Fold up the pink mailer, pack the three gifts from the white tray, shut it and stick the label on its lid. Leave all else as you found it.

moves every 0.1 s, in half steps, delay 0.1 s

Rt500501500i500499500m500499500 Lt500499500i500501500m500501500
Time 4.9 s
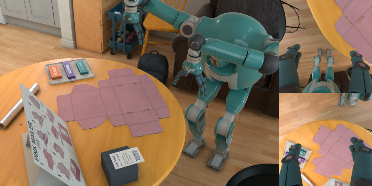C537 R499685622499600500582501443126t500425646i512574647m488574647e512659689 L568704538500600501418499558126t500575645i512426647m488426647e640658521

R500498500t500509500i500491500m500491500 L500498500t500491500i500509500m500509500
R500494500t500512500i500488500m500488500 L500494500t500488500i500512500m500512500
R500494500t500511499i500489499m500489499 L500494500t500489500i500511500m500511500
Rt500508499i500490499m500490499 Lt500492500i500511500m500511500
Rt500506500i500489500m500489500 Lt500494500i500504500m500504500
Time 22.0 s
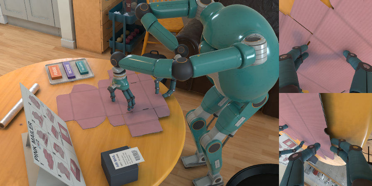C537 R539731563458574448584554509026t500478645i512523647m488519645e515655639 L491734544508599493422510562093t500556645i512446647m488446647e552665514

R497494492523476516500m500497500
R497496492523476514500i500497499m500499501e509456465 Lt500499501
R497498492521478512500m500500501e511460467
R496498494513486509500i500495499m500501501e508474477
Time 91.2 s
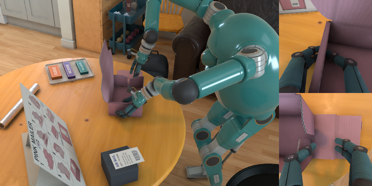C537 R504727592463593495497504600049t500467645i512533646m488533646e531633654 L489735528424565493490499599004t500507642i512486644m488486646e549660470

R525504456508502501500 Le500524504
R526504474
R513500487
R504506496
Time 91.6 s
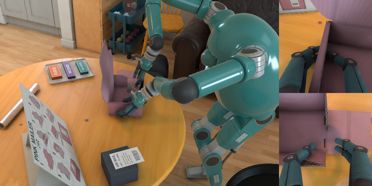C537 R510727584463593500499500600050t500465645i512533646m488533646e529633645 L489735528424564493490499599004t500507642i512486644m488486646e549659470

hold
hold
R486490505t500508500i500492500m500492500
R471476516498500500500t500512500i500489500m500488500
R460452531494498500500t500505500i500497500m500497500
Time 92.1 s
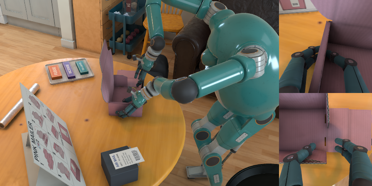C537 R509726584463593499499500600043t500469645i512529646m488529646e530631648 L489735528424564493490499599004t500507642i512486644m488486646e549659470

R456436547490494499500t500504499i500497500m500497500
R458442573480490494500t500509497i500493498m500493498
R465462592475486486500t500514496i500488497m500488497
R472484582474480476500t500499501i500500501m500500501
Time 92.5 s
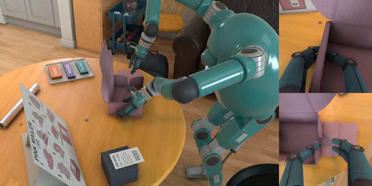C537 R501713597466593487493511599025t500479644i512521645m488521645e542627672 L489735528424564493490499599004t500507642i512486644m488486646e549659470

R476500556474476468500t500501501i500499501m500499501
R477508542475474464500t500495503i500503502m500503502e517550541
R477514542471470462500e504574530 Le502530502
R478524546465466455500e491586513
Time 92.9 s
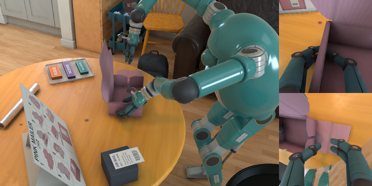C537 R497712610493593465482534592023t500480645i512520646m488520646e548638683 L489735528424564493490499599004t500507642i512486644m488486646e549659470

R483524535465470461500
R491516515476482476500t500499500
R494508504491492491500
R496506500498496498500
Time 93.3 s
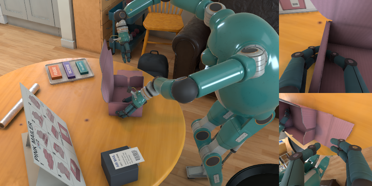C537 R495715616522582447477557579026t500478646i512521647m488521647e544648682 L489735528424564493490499599004t500507642i512486644m488486646e549659470

hold
hold
hold
R509540535502504498500
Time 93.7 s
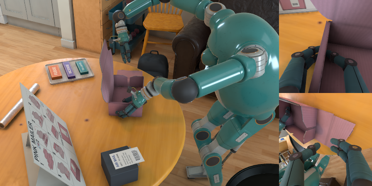C537 R495716616522582447476557578026t500478646i512521647m488521647e544648682 L489735528424564493490499599004t500507642i512486644m488486646e549659470

R521574568502508498500
R514580555
R502566526
R498542506500500500500
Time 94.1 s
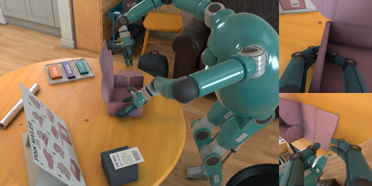C537 R499731627521582447479557580026t500478646i512521647m488521647e548654686 L489735528424564493490499599004t500507642i512486644m488486646e549659470

R496520500
R496508500
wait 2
R496504500i500501500
R496506500
R496508500
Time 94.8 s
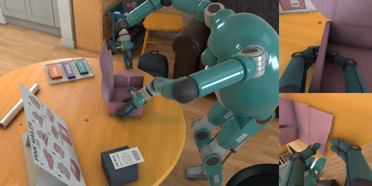C537 R499733627521582447479557580026t500478646i512520647m488521647e548655686 L489735528424564493490499599004t500507642i512486644m488486646e549659470

R496508498
R496508498
Ri500503501m500501500
R496506496i500504501
R497506490m500502500
R497508484i500505501
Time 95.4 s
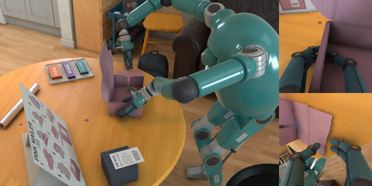C537 R499733627520582447479556580025t500478646i512519646m488520646e548655686 L489735528424564493490499599004t500507642i512486644m488486646e549659470

R495508482i500505502
R495506484
R497508486
R497508488i500505502
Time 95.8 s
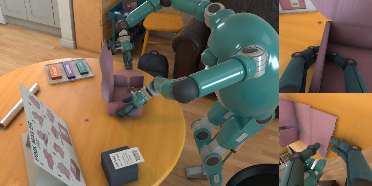C537 R498733624520582447479556580026t500478646i512520646m488521646e547656685 L489735528424564493490499599004t500507642i512486644m488486646e549659470

R497508488i500506502
hold
R499508490
Rm500499500
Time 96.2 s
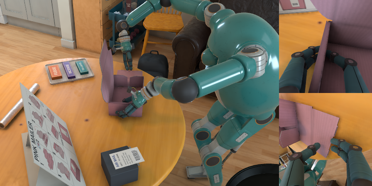C537 R498733623520583447479556580027t500478646i512521646m488522646e547655685 L489735528424564493490499599004t500507642i512486644m488486646e549659470

hold
Ri500504502
R497508490
R497504486
R501502484498498506500i500503502
R503504486498498520500
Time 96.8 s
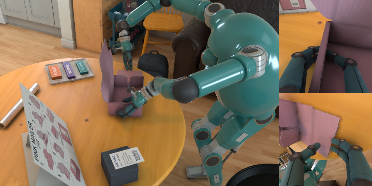C537 R499733623519583448479556580028t500478646i512525647m488521646e547655685 L489735528424564493490499599004t500507642i512486644m488486646e549659470

R505504488498498528500i500499501
R507504490498498532500i500497501
R505504490499498534500
R505502490499500534500i500494500
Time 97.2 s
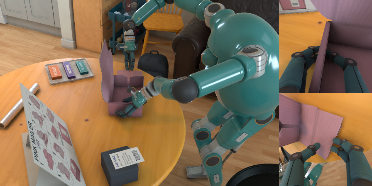C537 R500733622501585448467549580029t500478646i512528648m488521646e554651692 L489735528424564493490499599004t500507642i512486644m488486646e549659470

R505500490497502534500i500492499
R505500492497502536500i500490498
R503498490494506528500i500489498
R501498488489516513500i500488497m500501500
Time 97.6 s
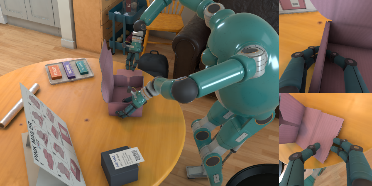C537 R501733622477583448457539581029t500478646i512528649m488521646e561648697 L489735528424564493490499599004t500507642i512486644m488486646e549659470

R499500488486524503500i500487497
R499502490484526501500i500487496
R499502490484526501500i500486496
R501500488484526499500i500487496
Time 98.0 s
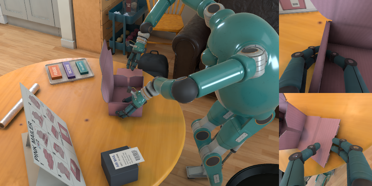C537 R501732622464576446471546584028t500478646i512524648m488522646e564647699 L489735528424564493489499599004t500507642i512486644m488486646e549659470

R499498488485524493500i500488496m500499500e502500502
R495492490487522481500
R493490491490520475500i500489497
R491492491490522473500m500498501
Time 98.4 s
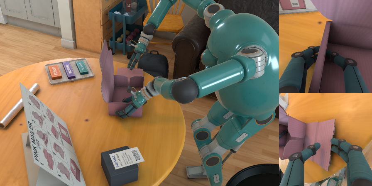C537 R500730622461575447491555583026t500478646i512520646m488522647e564646698 L489735528424565493490499599004t500507642i512486644m488486646e549659470

R491496491492522473500m500498500
R488496493492524473500i500493499m500498500
R488496493494524475500i500495500
R491496491496522476500i500497500
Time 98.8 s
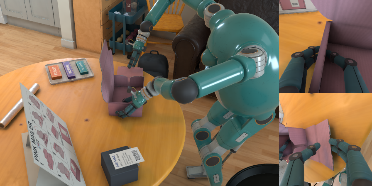C537 R499729622466579449517559579024t500478646i512515645m488522647e562646697 L489735528424564493490499599004t500507642i512486644m488486646e549659470

R491494491496522478500i500499500m500497499
R489494491496524478500i500501501
R489492489498522478500i500503501
R489486485497520482500i500504502
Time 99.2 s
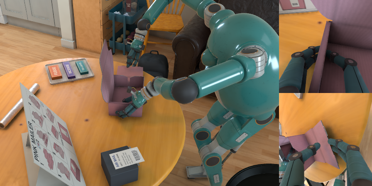C537 R498728622471583452540556573024t500478646i512514645m488524648e560645696 L489735528424564493490499599004t500507642i512486644m488486646e549659470

R492484477499510492500i500506502m500494498e485486489
R496486474500492502500e489490489
R498492476499482510500i500503501
R500502480501480512500i500502500
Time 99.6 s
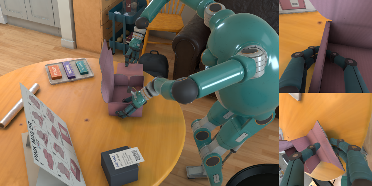C537 R497724617473584452542555572025t500477646i512519647m488520646e558643694 L489735528424564494490498600004t500507642i512486644m488486646e549659470

R499506482501480512500
R499506484501482514500
R499504488501486510500
Rm500498500
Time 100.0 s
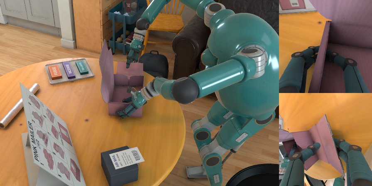C537 R498725614471581449526558577026t500478646i512521647m488520646e557644694 L489735528424564494490498600004t500507642i512486644m488486646e549659470

hold
hold
R496504498500488502500t500506500i500495500m500499500
R498506496502474504500m500501500
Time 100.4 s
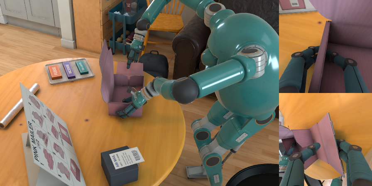C537 R498725613472581449523558578026t500478646i512521647m488521647e557645694 L489735528424564494490498600004t500507642i512486644m488486646e549659470

R498506496504470504500t500506500i500495500
R496504496504470502500t500506500i500501500
R496504496504470502500t500506500
R496506496504472504500t500506500
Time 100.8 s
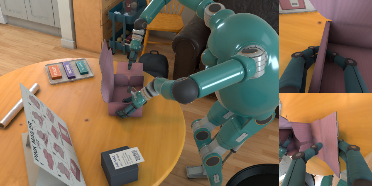C537 R499725612482582445503556583018t500486646i512520647m488522647e556647693 L489735528424564494490498600004t500507642i512486644m488486646e549659470

R496508494506482504500t500506500i500499499
R497506492506494504500t500506500
R497504492t500503499i500495499m500497500
Rt500509495i500489497m500491498
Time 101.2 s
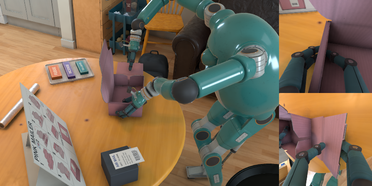C537 R499726611484583446492553584012t500493646i512522647m488522647e554648692 L489735528424564494490498600004t500507642i512486644m488486646e549659470

R496500498502502498500t500516490i500482494m500485495
R496500500504502498500t500520487i500479492m500482493
R496500500t500516489m500487494
R496496500t500517490i500480492m500486495
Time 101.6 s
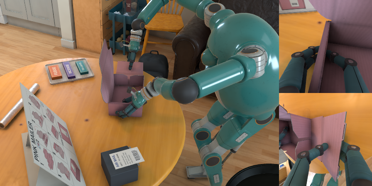C537 R499726611484584448493552585000t500500642i512516646m488513645e554647691 L489735528424564494491498600004t500507642i512486644m488486646e549659469

R496492498502500500500
R494488496504500500500i500481492
R495478486508500501500m500487494
R496470476514502503500
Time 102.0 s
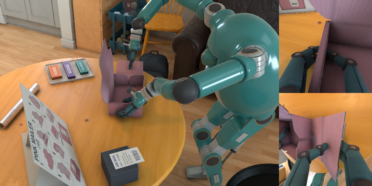C537 R499723610484585450493550586000t500500642i512516646m488513645e553645690 L489735528424565494491498600004t500507642i512486644m488486646e549659469

R497466464520504506500
R498464452525504508500e463468459
R496468444529506510500e452466442
R497474438531506512500
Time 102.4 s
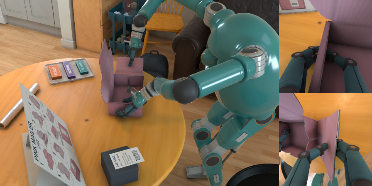C537 R499715602478591464494535593000t500499642i512515646m488512644e546639682 L489735528424564493490499600004t500507642i512486644m488486646e549659470

R497480436529508512500
R497488440525508512500
R497494460515504507500
R497500484506502502500
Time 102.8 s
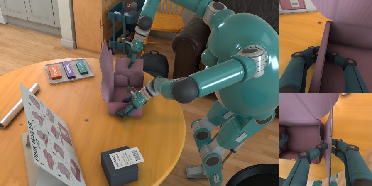C537 R498710590468593484497515599000t500499643i512514646m488512644e536635667 L489735528424564493490499599004t500507642i512486644m488486646e549659470

hold
hold
R496500476508502503500t500514491i500487494m500491497
R496496454514504503500t500505497i500495498m500497499
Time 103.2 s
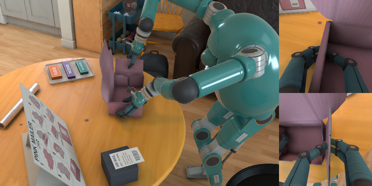C537 R498710589468594487498513599000t500499643i512514646m488512644e535635664 L489735528424564493490499599004t500507642i512486644m488486646e549659470

R496488448512504503500t500499500i500501500m500501500e475484432
R495480462t500498500i500502500m500501500
R495454508494500496500t500497500i500503500m500502500
R494434558485496491500t500496500i500504500m500502500
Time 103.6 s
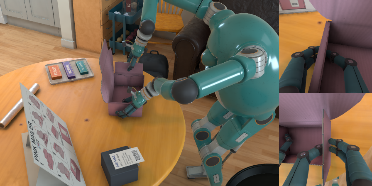C537 R499706581466594493499507600003t500496643i512516646m488516645e533631657 L489735528424564494491498600004t500507642i512486644m488486646e549659469

R496454604473492490500t500481501i500512500m500513501
R498488628465488487500t500472502i500520501m500524502
R498514634459488487500t500475502e614526637
R498534630457490489500i500508500m500511501e612524607
